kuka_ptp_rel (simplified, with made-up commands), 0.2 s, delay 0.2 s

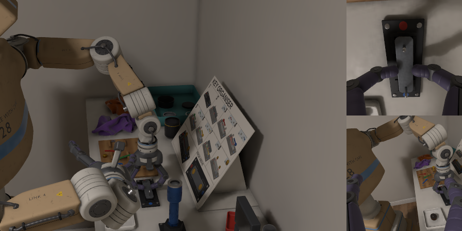R joints 78 51 -67 83 -56 70 154, 384 -162 1131, -29 95 -7, 91 26 -33, 126, tips 0 -74 146, 0 74 147. L joints 99 -1 -126 67 -58 20 -4, 459 120 835, 0 0 -100, 97 25 0, 18, tips 0 19 130, 0 -16 131. Torso joints 490. Base. Camera 587 -1134 1716, -4 90 -44, 100 6 3

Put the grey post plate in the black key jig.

L: PTP_REL {A1 -0.34, A2 -0.07, A3 -0.10, A4 -0.18, A5 0.18, A6 -0.19, A7 -0.03}
L: GRIP(3.3)
